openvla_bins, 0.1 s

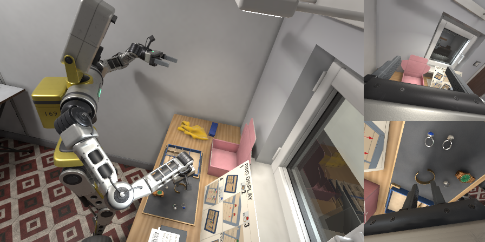R -5 304 977, -7 66 75, -86 33 -38, 30. L -56 -301 1012, 92 35 -16, -31 42 -85, 110. Base. Camera 903, 12 -79 -60

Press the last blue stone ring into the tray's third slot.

131 142 116 137 139 149 70 128 128 128 128 128 128 255 128 128 128
